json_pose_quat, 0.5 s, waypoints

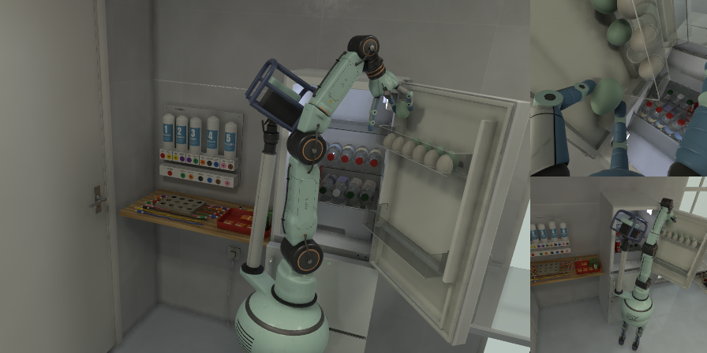R 290 -54 760, 64 -14 -75, -21 91 -35, 97, tips 0 -45 146, 97 56 127, -9 8 147. Base. Camera -793 -940 925, 52 80 -31, 85 -52 7
{"arm": {"position": [0.290, -0.054, 0.760], "rotation": [0.325, -0.162, 0.922, -0.132], "gripper": 0.097, "thumb": [0.000, -0.045, 0.146], "index": [0.097, 0.056, 0.127], "middle": [-0.009, 0.008, 0.147]}, "base": [0.000, 0.000, 0.000]}

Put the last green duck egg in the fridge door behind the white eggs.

{"arm": {"position": [0.318, -0.067, 0.717], "rotation": [0.252, -0.159, 0.949, -0.102], "gripper": 0.082, "thumb": [0.000, -0.036, 0.145], "index": [0.098, 0.056, 0.126], "middle": [-0.005, -0.002, 0.143]}}
